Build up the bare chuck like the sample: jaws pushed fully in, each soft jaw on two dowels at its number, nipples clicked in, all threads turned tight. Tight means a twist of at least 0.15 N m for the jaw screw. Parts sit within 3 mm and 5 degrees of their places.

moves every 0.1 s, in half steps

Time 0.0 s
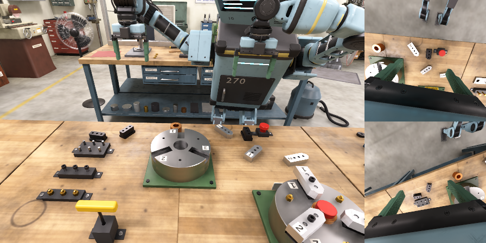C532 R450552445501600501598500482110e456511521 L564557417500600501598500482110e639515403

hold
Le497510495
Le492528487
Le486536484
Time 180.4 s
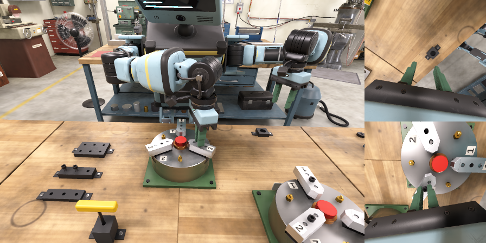C532 R514591362499600499489501599012e449545403 L592580405499600500454500589044e645546459

R500498502500616498500
R500498502500616500500
R500498502500618500500e502494500
R500498502500616500500
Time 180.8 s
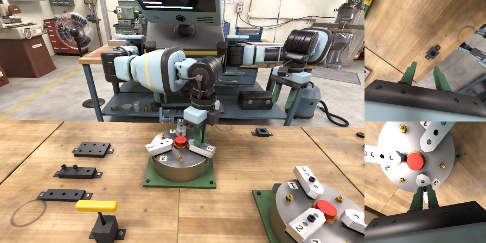C532 R514591362499600498562502578012e449544403 L593580405499600500454500589044e645546459

R500498502500616498500
R502498502502616498500e500492502
R502498502502616498500
R502498502500616500500
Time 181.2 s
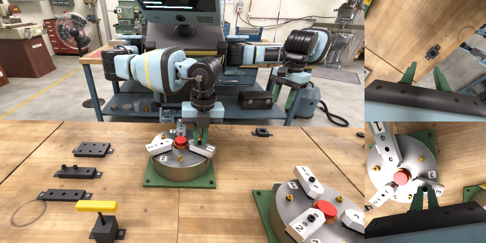C532 R514591362499600499600501501012e449543403 L592580405499600500454500589044e645546459

R502498502500616500500
R502498502500616498500e496494501
R502498502500616498500
R502498502500616498500
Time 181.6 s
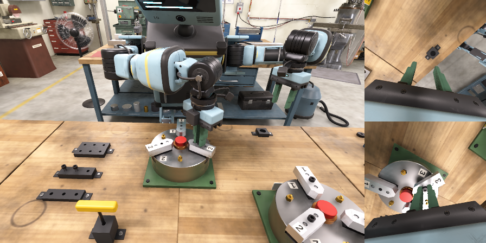C532 R514591362499600499564500423012e449542403 L592580405499600500454500589044e645546459

R502498502500616498500e496492501
R502498502500608498510
R502498502500566500507
R500498500500522500500
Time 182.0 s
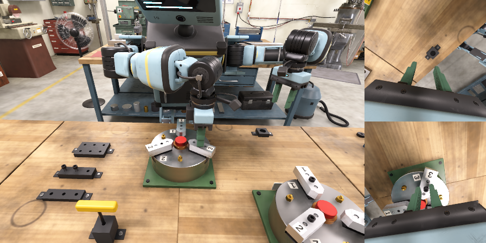C532 R514591362499600499496499400019e449541403 L593580405499600500454500589044e645546459

hold
R498502498500492500500
R500502500500450500500
R500500500500406500500e502502498
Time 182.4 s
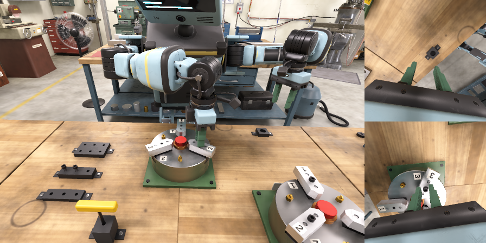C532 R514591362499600499522499402019e449542403 L592580405499600500454500589044e645546459

R500500500500388500500
R500500500500386500500
R500500500500384500500e500502500
R500500500500382500500
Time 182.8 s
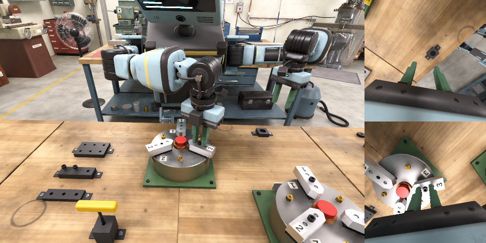C532 R514591362499600499589500454019e449543403 L592580405499600500454500589044e645546459

R500500500500384502500
R500502500500384502500e502504500
R500500500500384500500
R500500500500384500500
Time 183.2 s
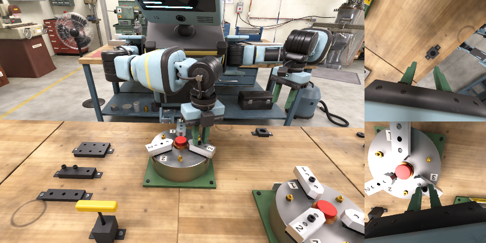C532 R514591362499600499591501540019e449544403 L593580405499600500454500589044e645546459

R500500500500384500500e500500500
R500500500500384500500
R500500500500384500500
R500502500500384500500e502502498
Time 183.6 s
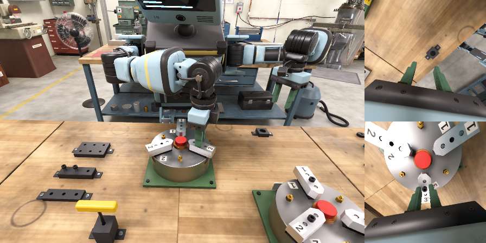C532 R514591362499600499526501596019e449545403 L592580405499600500454500589044e645546459

R500500498498384500500
R500498500498384500500
R500500500500384502500e500500502
R500500500500384502500
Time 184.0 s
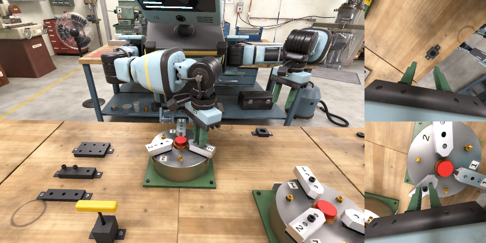C532 R514591362499600499442500581019e449545403 L592580405499600500454500589044e645546459

R500498500500384500500
R500502500500384500500e498502500
R500500500500382500500
R500500500500384500500
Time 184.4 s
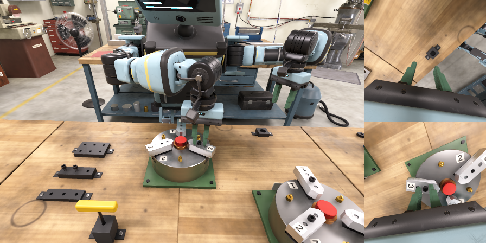C532 R514591362499600499400499506019e449546403 L593580405499600500454500589044e645546459

R500500500500384500500e500500500
R500500500498392500500
R500500500498434500500
R500500500500478500481
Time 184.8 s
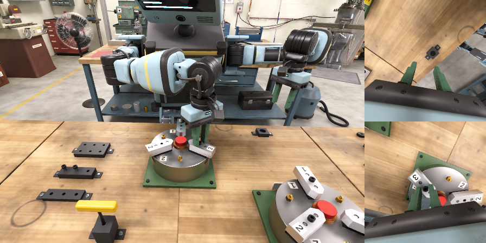C532 R514591362499600499416499446019e449546403 L592580405499600500454500589044e645546459

hold
R502500500500500500500
hold
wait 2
R502500500500548500500
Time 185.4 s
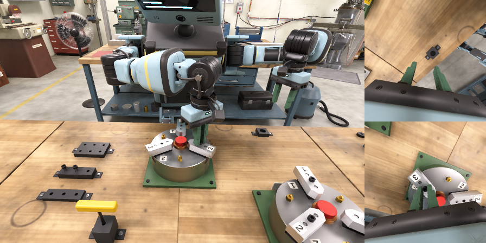C532 R514591362499600499416499446012e449546403 L592580405499600500454500589044e645546459

R502500500500598500500e502498500
R500500500500616498500
R500500500500618498500e498492500
R500500500500616500500
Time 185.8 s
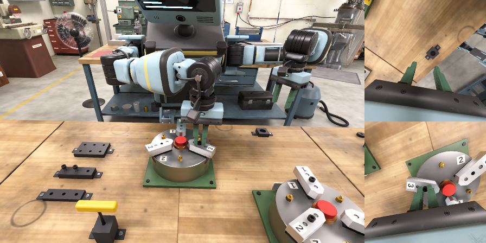C532 R514591362500600499403500524012e448546403 L592580405499600500454500589044e645546459

R500500500500616500500
R500500500502616500500
R500500502502616500500e500496502
R500500502500616500500
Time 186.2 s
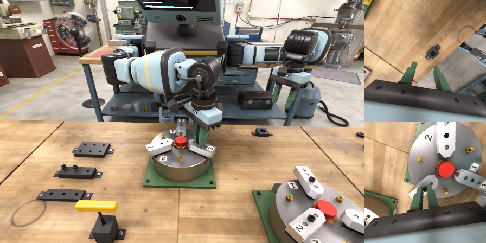C532 R514591362499600499448500585012e449545403 L593580405499600500454500589044e645546459

R500500502500616500500
R500500500500616498500e502494498
R500500502500616498500
R500500502500616500500
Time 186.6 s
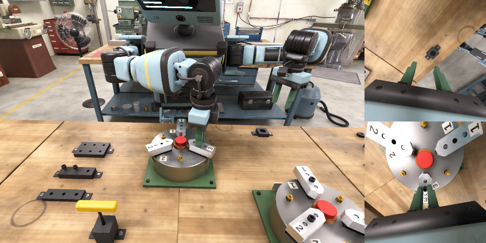C532 R514591362499600499543502590012e448544403 L593580405499600500454500589044e645546459

R500500502502616500500e500496502
R500500502500616498500
R500500502500616500500
R502500502502616500500e502496502
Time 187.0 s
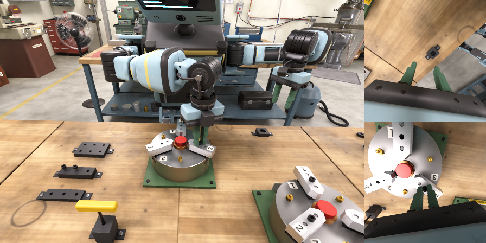C532 R514591362499600498594502534012e449544403 L592580405499600500454500589044e645546459

R502500502502616498500
R502500502500616498500e496494501
R502500502500616500500
R502500502500616500500
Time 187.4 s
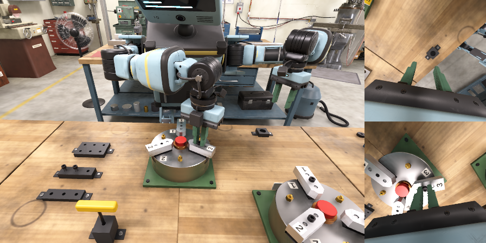C532 R514592362499600499579501439012e449543403 L592580405499600500454500589044e645546459

R502500502500616498500e498496500
R502500502500616498500
R502500502500608498510e496492501
R502500502500566498507
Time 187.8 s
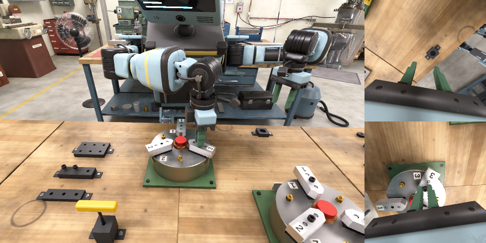C532 R514592362499600499505499400016e449542403 L592580405499600500454500589044e645546459

R500500500500522500500
hold
R500500500500492500500
R500500500500450500500
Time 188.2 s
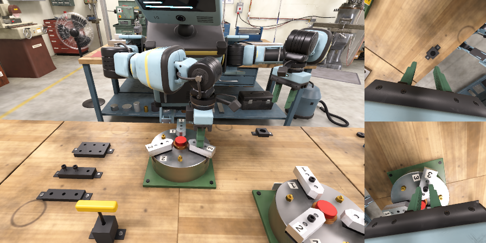C532 R514592362499600499498499400019e449541403 L593580405499600500454500589044e645546459

R500500500500406500500
R500500500500388500500e502502498
R500500500500384500500
R500498500500384500500
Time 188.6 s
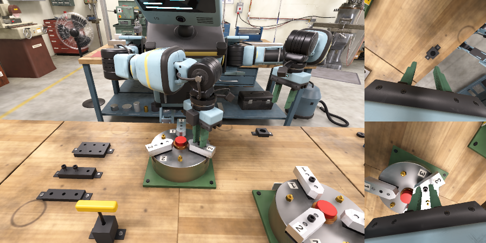C532 R514592362499600499569500428019e449543403 L593580405499600500454500589044e645546459

R500498500500384500500e504502499
R500502500500384502500
R500502500498384500500
R500502500500384500500e496502501
